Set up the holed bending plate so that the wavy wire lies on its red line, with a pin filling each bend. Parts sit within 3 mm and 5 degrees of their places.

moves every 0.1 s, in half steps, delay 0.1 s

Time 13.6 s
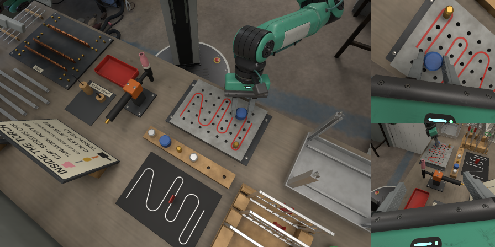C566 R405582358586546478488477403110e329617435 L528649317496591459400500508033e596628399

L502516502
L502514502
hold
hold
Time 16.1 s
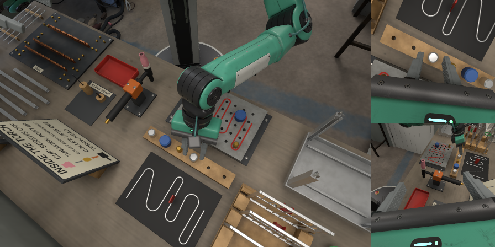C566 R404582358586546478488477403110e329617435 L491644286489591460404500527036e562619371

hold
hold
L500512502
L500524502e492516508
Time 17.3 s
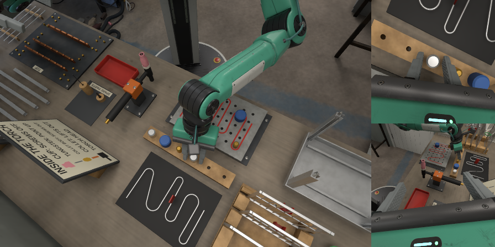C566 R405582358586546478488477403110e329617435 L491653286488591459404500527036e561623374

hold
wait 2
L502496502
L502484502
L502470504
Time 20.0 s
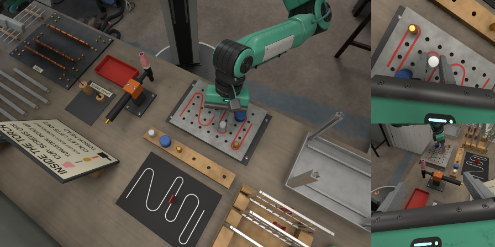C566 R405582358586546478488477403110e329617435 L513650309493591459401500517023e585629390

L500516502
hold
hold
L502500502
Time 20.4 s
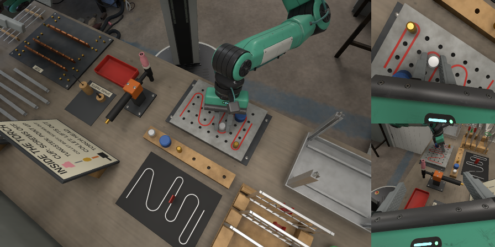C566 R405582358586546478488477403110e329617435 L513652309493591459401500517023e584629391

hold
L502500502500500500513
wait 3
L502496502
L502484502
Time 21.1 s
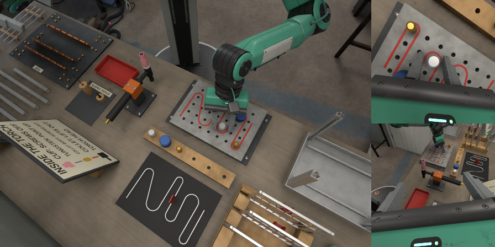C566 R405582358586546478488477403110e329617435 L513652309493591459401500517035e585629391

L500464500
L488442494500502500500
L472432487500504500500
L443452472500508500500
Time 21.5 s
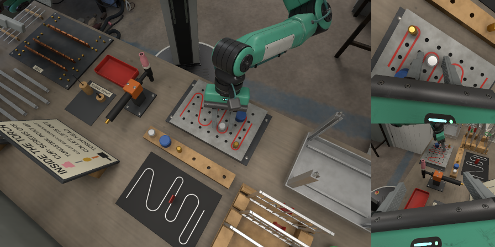C566 R405582358586546478488477403110e329617435 L512644308492591459402500518036e582626385

L417480459502514500492
L400498451502516500500
L402498451502516500500
L417502459502514500500
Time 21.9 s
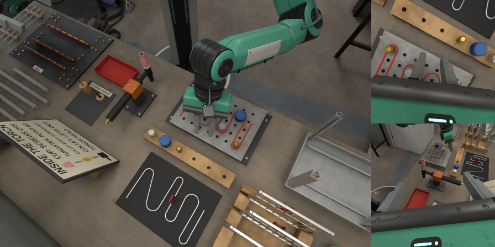C566 R404582358586546478488477403110e329617435 L494640299489591461404500527028e566621374

L433506468500512500500e435490474
L457518479
L478524491
L494518498
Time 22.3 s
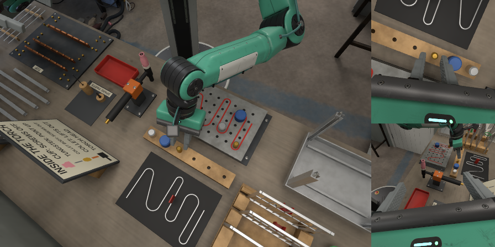C566 R404582358586546478488477403110e329617435 L481643293487592463406500534028e557620371

hold
hold
hold
L502512502
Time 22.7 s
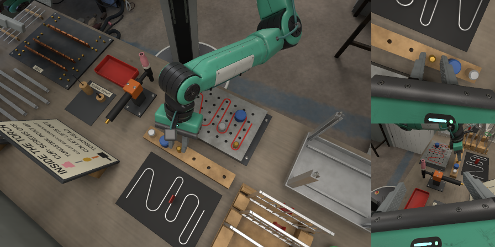C566 R405582358586546478488477403110e329617435 L481645292487592462406500533028e556621371

L502524502
L502530502
L502526502
L502520502
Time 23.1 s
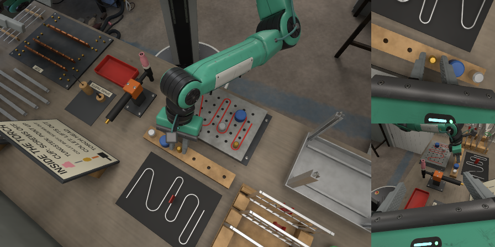C566 R405582358586546478488477403110e329617435 L481650292487592462406500534028e556623373

L502514502
L502508502
hold
hold
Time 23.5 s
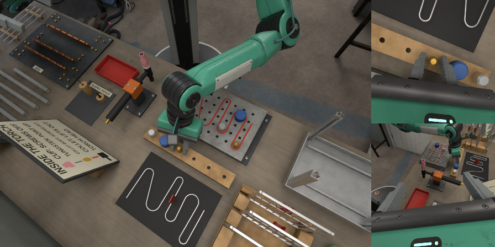C566 R405582358586546478488477403110e329617435 L481653292487592462406500533028e557624373

L500496502500500502472
hold
L502498502
hold
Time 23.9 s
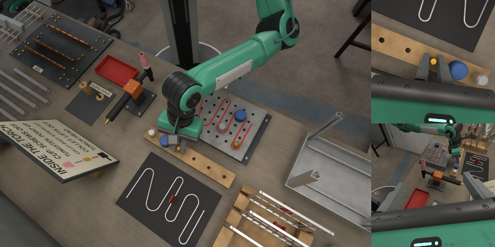C566 R405582358586546478488477403110e329617435 L481652292486592462406499533014e557624373

L502496502
L502486502
L502470502
L506448506
L515434516
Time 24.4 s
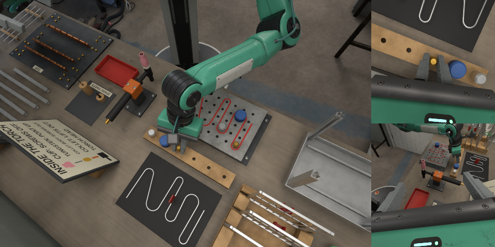C566 R405582358586546478488477403110e329617435 L481649293486592463406499533014e557622372

L537444541500496500500
L562468564500492500500e555518528
L577486577500490500500
L579494581500488500500e584512543
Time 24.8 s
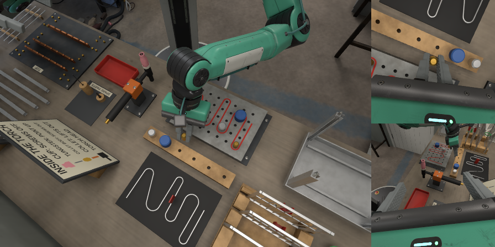C566 R405582358586546478488477403110e329617435 L490639302487591461405499530014e568624377

L579500583502488498500e593494541
L579502583502488498500e588496547
L579500583502490500500
L577502581502490500500
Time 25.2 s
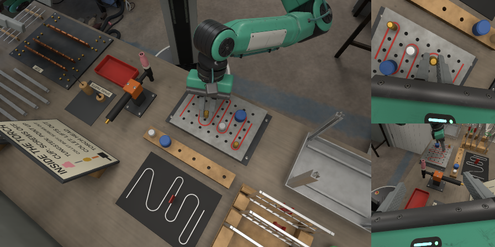C566 R405582358586546478488477403110e329617435 L506639318491591461402500522014e587624387

L566512568502490500500
L554526554500492500500
L531536533
L515536516
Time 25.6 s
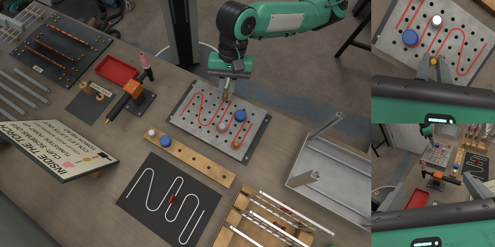C566 R405582358586546478488477403110e329617435 L518643331493592460401500516014e598625398

L504522504
hold
L500500502
hold
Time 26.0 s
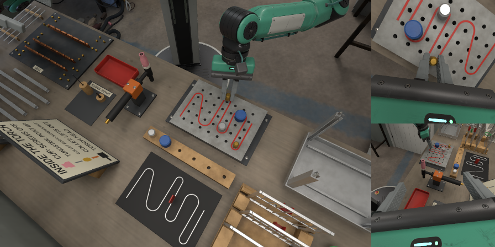C566 R405582358586546478488477403110e329617435 L519647332493592460401500516014e598626400

hold
L502498502
L502500502
L502502502
L502506502
L502508502
L502510502
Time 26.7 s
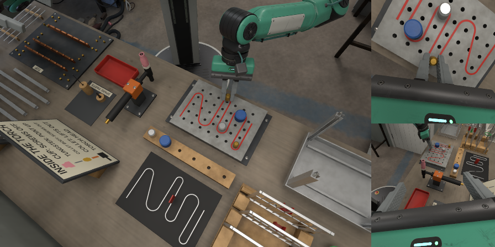C566 R405582358586546478488477403110e329617435 L519648332493592460401500516014e598627400

L502514502
L502516502
L500516502
L500510502
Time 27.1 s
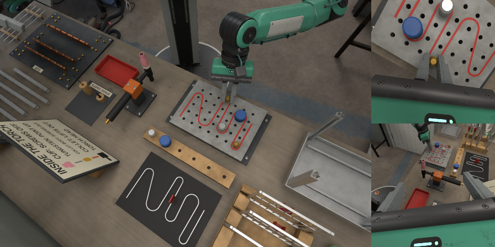C566 R405582358586546478488477403110e329617435 L519651332493592460401500516014e598628402

L500504502
hold
hold
L502502502500500500514
hold
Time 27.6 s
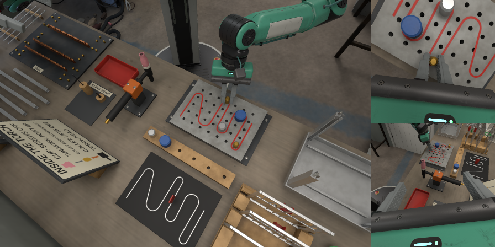C566 R405582358586546478488477403110e329617435 L519652332493592460401500516014e598628402

hold
hold
L500490502
L500476502
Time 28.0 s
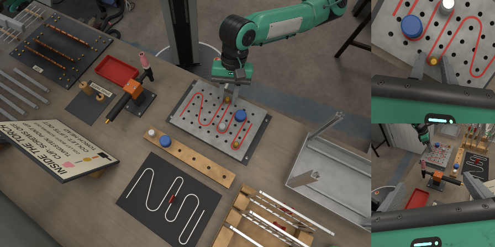C566 R405582358586546478488477403110e329617435 L519652332493592460401500516028e598628402

L496454498
L486434490500502500500
L463438475500506500500
L434466456500514500500
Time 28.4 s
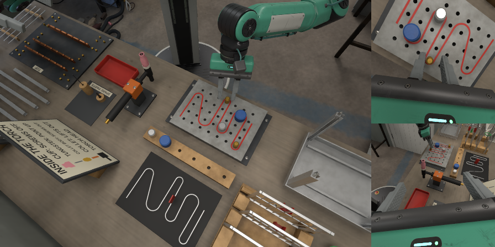C566 R405582358586546478488477403110e329617435 L515641329492592460402500518028e595625394

L414490443500520500513
L406498437498522500500
L408498439498520502500
L408498439498520502500
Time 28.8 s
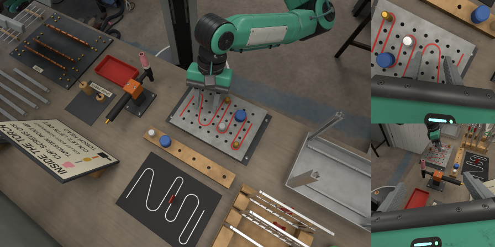C566 R404582358586546478488477403110e329617435 L496640317487592462405500532041e579623381

L408498439498520502500
L408498439498520500500
L416500445498520500500
L430504454498518502500
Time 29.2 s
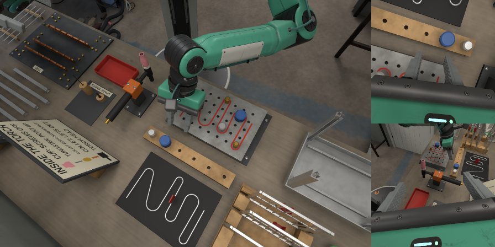C566 R404582358586546478488477403110e329617435 L477640304482591464411500545041e562619371

L453512468498512502500
L473524483
L490524492e482514505
hold
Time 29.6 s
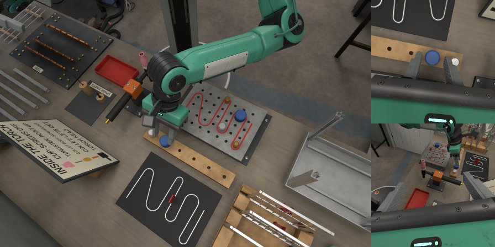C566 R405582358586546478488477403110e329617435 L470644299479591465413500550041e556619370

hold
hold
hold
L502512502
L502524502
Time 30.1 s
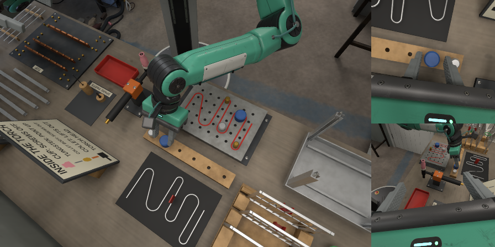C566 R405582358586546478488477403110e329617435 L470645299479591464413500550041e555620370

L502530502
L502526502
L502522504
L502516502
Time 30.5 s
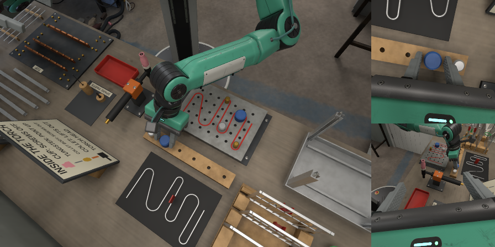C566 R405582358586546478488477403110e329617435 L470651299479591464413500550041e556622372

hold
L502500502
hold
L502498502500500500460
L502498502500500500460
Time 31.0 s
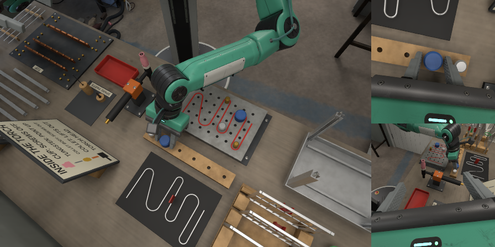C566 R405582358586546478488477403110e329617435 L470653299479591464413500550041e556622372

L502498502500500500460
hold
L502490502
L502478502
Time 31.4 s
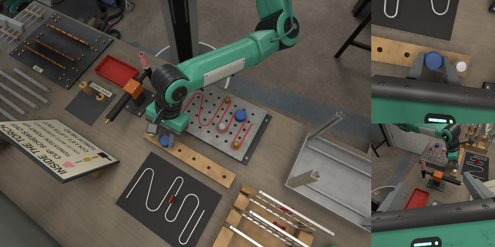C566 R405582358586546478488477403110e329617435 L470652299479591465413500550033e556622372

L506456504
L514432510
L537432525500494500500
L569456542500484500500
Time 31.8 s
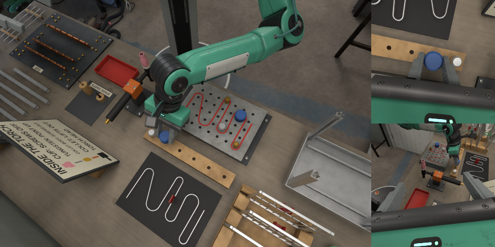C566 R404582358586546478488477403110e329617435 L473641301480591464413500549033e559618370

L594482555500476500500
L604494560500474500500e580526547
L596504557500476500500
L582518549500480500500
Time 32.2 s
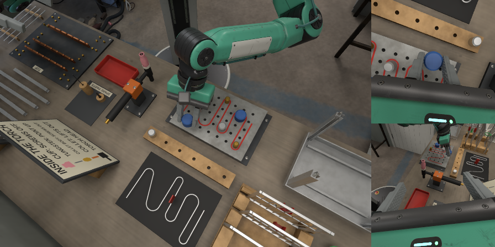C566 R405582358586546478488477403110e329617435 L493639312486591461406500533033e575623379

L557528534500486500500
L531538519
L510532508
L504516504
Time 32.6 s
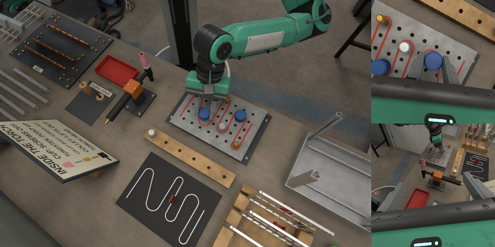C566 R405582358586546478488477403110e329617435 L500646317488591460404499527033e582626385

hold
hold
hold
L502500502
L502502502
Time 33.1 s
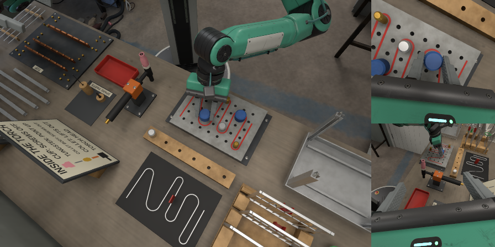C566 R405582358586546478488477403110e329617435 L500647317488591460404500527033e582626386

L502506502
L502508502
L502512502
L502514502
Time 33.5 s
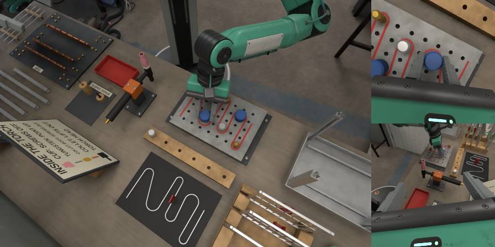C566 R405582358586546478488477403110e329617435 L501649317488591460404500527033e582627387

L502514504
L502514504
L502508502
hold
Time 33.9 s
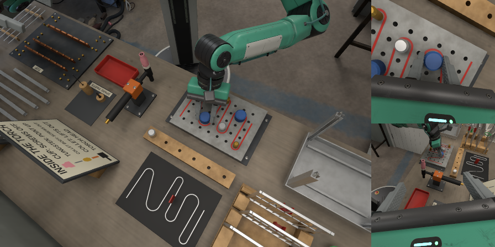C566 R405582358586546478488477403110e329617435 L501652317488591460404500527033e582628388

hold
L500500502500500500513
hold
hold
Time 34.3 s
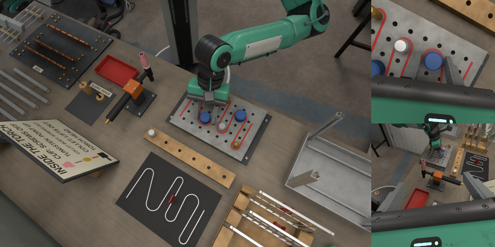C566 R405582358586546478488477403110e329617435 L501652317488591460404500527046e582628388

hold
L502492502
L502478502
L498456500
L490436498
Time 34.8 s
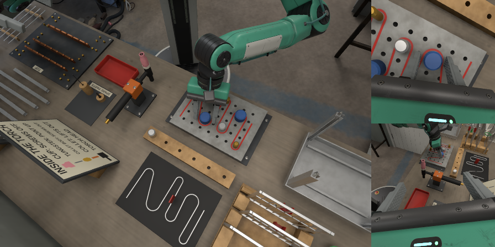C566 R405582358586546478488477403110e329617435 L501650317488591460404500527046e582627386

L466438491500504500500
L433464482502512500500
L407488477502520500490
L399496474500522500500
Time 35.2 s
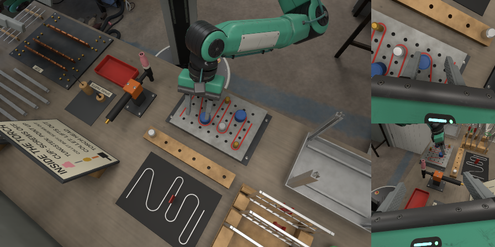C566 R405582358586546478488477403110e329617435 L490640314486591462405499533044e572623377

L399498473500520500500
L401498475500520500500
L409500477500518500500e421488473
L427504482500516500500
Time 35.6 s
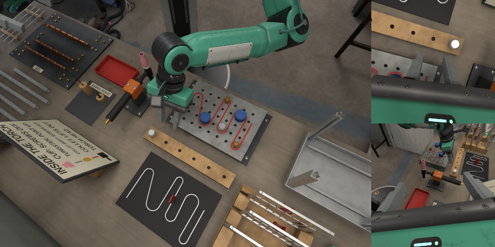C566 R405582358586546478488477403110e329617435 L469640308481592465411500546036e555619370

L452512490500510500500
L474522495
L490522498
hold
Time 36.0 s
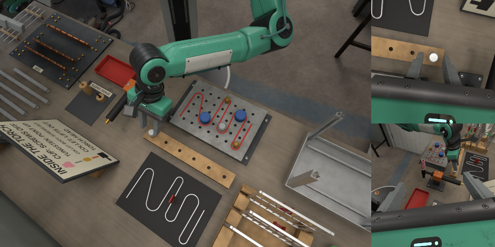C566 R405582358586546478488477403110e329617435 L460644306480592466414500551036e549619369

hold
L502498502
hold
L502506502
L502518502
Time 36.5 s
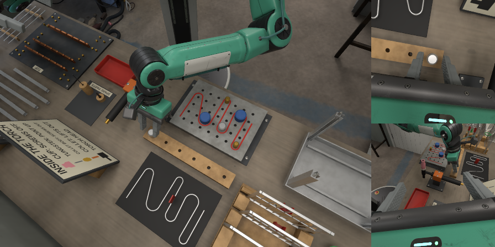C566 R405582358586546478488477403110e329617435 L459645306479592466414500551036e549620369

L502528504
L502528502
L502524502
L502518502
